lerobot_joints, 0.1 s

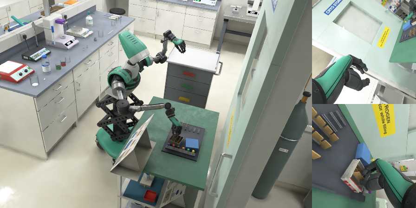R joints 84 57 -66 88 37 -76 25, 657 -412 61, 2 -49 -87, 100 -6 5, 0, tips 15 41 124, 24 53 125, 6 53 125, -11 43 56, -22 42 51. L joints 62 66 18 123 84 -93 -3, 424 331 382, 60 6 -80, -70 53 -48, 20, tips 15 -29 124, 24 -65 125, 7 -64 125, -10 -40 67, -22 -39 60. Torso joints 177. Base. Camera 990 -1858 1386, -27 77 -58, 92 39 9
{"right_j1.pos": 84.2, "right_j2.pos": 57.1, "right_j3.pos": -66.4, "right_j4.pos": 87.9, "right_j5.pos": 36.7, "right_j6.pos": -75.6, "right_j7.pos": 24.8, "right_grip.pos": 0, "right_thumb_x.pos": 15.0, "right_thumb_y.pos": 40.5, "right_thumb_z.pos": 123.8, "right_index_x.pos": 23.8, "right_index_y.pos": 53.3, "right_index_z.pos": 124.8, "right_middle_x.pos": 6.5, "right_middle_y.pos": 53.1, "right_middle_z.pos": 124.7, "right_ring_x.pos": -10.5, "right_ring_y.pos": 43.3, "right_ring_z.pos": 55.7, "right_little_x.pos": -22.0, "right_little_y.pos": 41.8, "right_little_z.pos": 51.1, "left_j1.pos": 61.9, "left_j2.pos": 66.0, "left_j3.pos": 17.9, "left_j4.pos": 123.0, "left_j5.pos": 84.0, "left_j6.pos": -93.4, "left_j7.pos": -3.3, "left_grip.pos": 21, "left_thumb_x.pos": 15.2, "left_thumb_y.pos": -28.9, "left_thumb_z.pos": 124.5, "left_index_x.pos": 23.8, "left_index_y.pos": -64.6, "left_index_z.pos": 124.9, "left_middle_x.pos": 6.6, "left_middle_y.pos": -63.9, "left_middle_z.pos": 125.4, "left_ring_x.pos": -9.9, "left_ring_y.pos": -40.0, "left_ring_z.pos": 66.6, "left_little_x.pos": -21.5, "left_little_y.pos": -38.6, "left_little_z.pos": 59.9, "t1.pos": 177.0, "forward.pos": 0.0, "left.pos": 0.0, "turn_left.pos": 0.0}

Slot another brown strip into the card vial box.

{"right_j1.pos": 83.0, "right_j2.pos": 57.8, "right_j3.pos": -66.6, "right_j4.pos": 88.7, "right_j5.pos": 35.9, "right_j6.pos": -73.9, "right_j7.pos": 25.7, "right_grip.pos": 0, "right_thumb_x.pos": 16.0, "right_thumb_y.pos": 49.9, "right_thumb_z.pos": 120.7, "right_index_x.pos": 22.7, "right_index_y.pos": 48.7, "right_index_z.pos": 123.1, "right_middle_x.pos": 5.9, "right_middle_y.pos": 47.6, "right_middle_z.pos": 122.0, "right_ring_x.pos": -10.8, "right_ring_y.pos": 43.7, "right_ring_z.pos": 55.4, "right_little_x.pos": -21.2, "right_little_y.pos": 40.9, "right_little_z.pos": 51.8, "left_j1.pos": 61.9, "left_j2.pos": 66.0, "left_j3.pos": 17.9, "left_j4.pos": 123.0, "left_j5.pos": 84.0, "left_j6.pos": -93.4, "left_j7.pos": -3.3, "left_grip.pos": 21, "left_thumb_x.pos": 15.2, "left_thumb_y.pos": -29.7, "left_thumb_z.pos": 124.0, "left_index_x.pos": 23.9, "left_index_y.pos": -64.4, "left_index_z.pos": 124.7, "left_middle_x.pos": 6.6, "left_middle_y.pos": -64.1, "left_middle_z.pos": 125.5, "left_ring_x.pos": -10.8, "left_ring_y.pos": -40.2, "left_ring_z.pos": 66.1, "left_little_x.pos": -21.3, "left_little_y.pos": -38.6, "left_little_z.pos": 59.9, "t1.pos": 176.9, "forward.pos": 0.0, "left.pos": 0.0, "turn_left.pos": 0.0}
